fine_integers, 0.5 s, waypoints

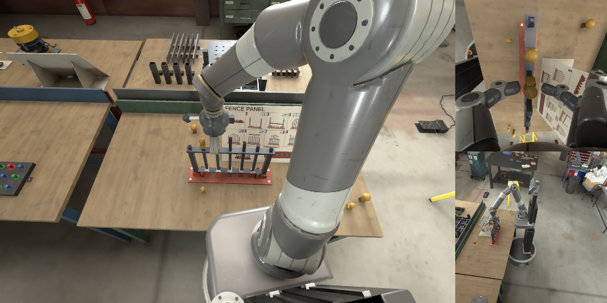R 462 107 309, 6 -1 -100, 98 -21 6, 37, tips 0 -32 158, 30 114 166, 0 29 160, -30 112 167. Base. Head -10 58. Camera 8 145 957, 52 -9 -85, -17 -98 0
46221,10737,30900,24142,19417,587,3701,0,-3153,15813,3034,11411,16596,0,2878,15988,-3034,11163,16698,0,0,0,-1757,10138

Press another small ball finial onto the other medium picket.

45355,12163,35467,22104,21741,688,3718,0,-3133,15768,3034,12626,15560,0,2909,15986,-3034,12454,15749,-5,-2,-5,-1757,10138
